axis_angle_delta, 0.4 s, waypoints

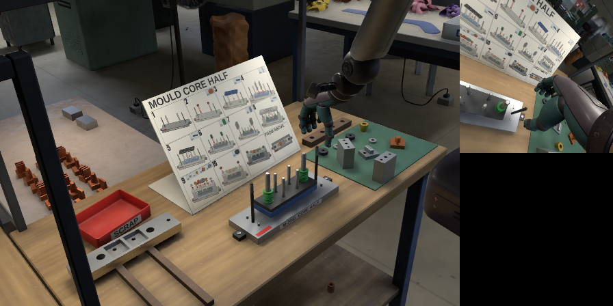R 579 -1 151, 0 0 -100, 100 0 0, 68, tips 15 5 125, 21 88 126, 4 88 125, -12 89 121, -27 88 110. Base. Camera -212 664 702, 76 -41 -50, -50 -87 -6

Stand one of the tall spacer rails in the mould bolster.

position: 3.8 -11.4 -2.0; rotation: 0.01 0.01 -1.00 20.2; gripper: 6.8; thumb: 0.0 0.0 0.0; index: 0.0 0.0 0.0; middle: 0.0 0.0 0.0; little: -0.1 0.3 -0.1
base: 0.0 0.0 0.0
